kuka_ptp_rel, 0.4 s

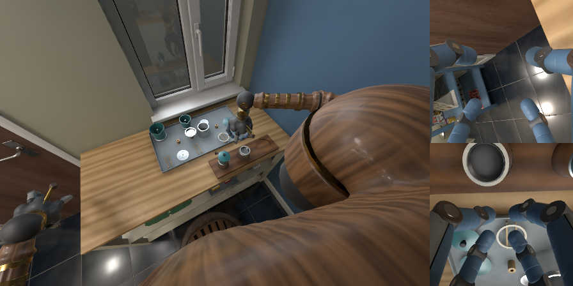R joints 83 80 -110 126 70 -80 5, 479 -403 143, -1 0 -100, 75 66 0, 31, tips 0 -24 179, 27 0 180, 0 26 179, -26 0 180. L joints -68 -49 71 127 11 -73 120, 561 577 155, 59 40 -71, 28 -92 -29, 90, tips 0 55 179, 54 0 179, 0 -55 179, -54 0 179. Torso joints 468. Base. Head -29 57. Camera 95 -34 859, 48 -26 -83, -48 -88 0

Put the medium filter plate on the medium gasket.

R: PTP_REL {A1 -10.88, A2 -1.94, A3 5.23, A4 -11.63, A5 2.83, A6 -1.30, A7 3.95}
R: GRIP(24.3)
R: SET_thumb({thumb_x 0.0, thumb_y 2.3, thumb_z -1.5})
R: SET_index({index_x -4.2, index_y 0.0, index_z -1.8})
R: SET_middle({middle_x 0.0, middle_y -3.2, middle_z -1.8})
R: SET_ring({ring_x 3.7, ring_y 0.0, ring_z -1.8})
L: PTP_REL {A1 0.14, A2 -0.08, A3 0.00, A4 0.22, A5 0.07, A6 -0.06, A7 0.00}
L: GRIP(89.9)
SET_torso({t1 -0.8})
